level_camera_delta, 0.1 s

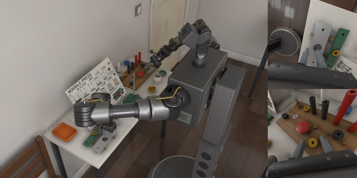R 98 1291 1709, -67 71 -20, -29 0 96, 52. L -161 1251 1022, 0 100 0, -87 0 50, 24. Base. Camera 1322, 0 66 75, 100 1 0

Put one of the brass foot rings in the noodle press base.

R500505500500500500500 L500500500 B500500500
